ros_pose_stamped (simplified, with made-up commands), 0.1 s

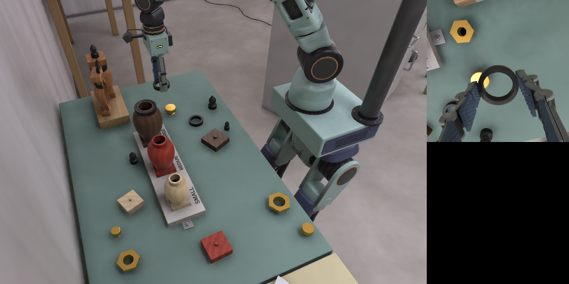R 422 -303 1018, 1 0 -100, 0 -100 0, 56. Base. Camera 633 652 1673, -28 -65 -70, -92 40 0
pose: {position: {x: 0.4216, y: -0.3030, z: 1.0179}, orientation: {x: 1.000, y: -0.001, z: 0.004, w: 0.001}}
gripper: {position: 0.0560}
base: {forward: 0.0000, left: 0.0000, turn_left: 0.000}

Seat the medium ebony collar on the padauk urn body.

pose: {position: {x: 0.4136, y: -0.2548, z: 1.0317}, orientation: {x: 1.000, y: -0.001, z: 0.000, w: -0.002}}
gripper: {position: 0.0465}
